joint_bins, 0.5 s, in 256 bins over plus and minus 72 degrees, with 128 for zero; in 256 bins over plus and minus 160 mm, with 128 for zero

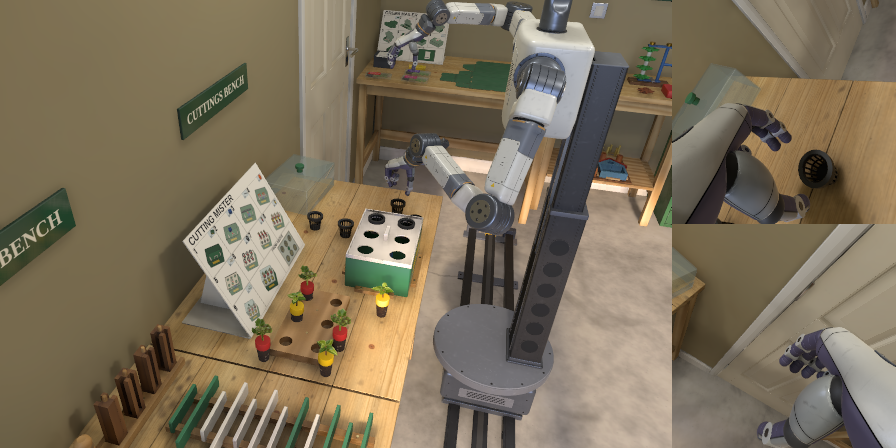R joints 101 85 -96 119 -108 64 -141, 500 -384 1181, 0 0 -100, 100 0 0, 65, tips 15 7 125, 21 87 125, 4 87 125, -12 88 122, -27 88 109. L joints 10 30 -43 120 22 -68 12, 413 63 914, 1 0 -100, -77 64 0, 58, tips 15 -10 125, 24 -84 125, 6 -83 126, -10 -40 66, -22 -39 60. Torso joints 841. Base. Camera 230 1631 1771, 21 -81 -54, -97 -26 2

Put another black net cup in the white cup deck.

128 128 128 128 128 128 128 173 128 128 128 128 128 128 128 128 128 128 128 128 128 128 128 127 125 126 120 125 134 127 153 128 128 128 128 128 128 128 128 128 128 128 128 128 128 128 128 128 128 128
